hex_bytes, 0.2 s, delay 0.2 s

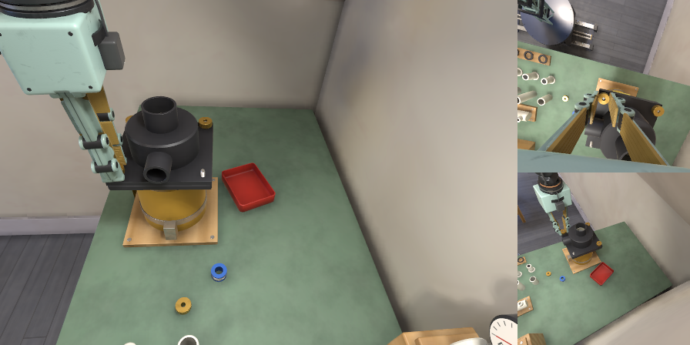R -214 353 362, 2 100 3, -20 -2 98, 27. Camera 581, 7 70 71, 100 -9 0

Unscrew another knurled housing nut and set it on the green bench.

8047FD7F77F880F4B8FFA
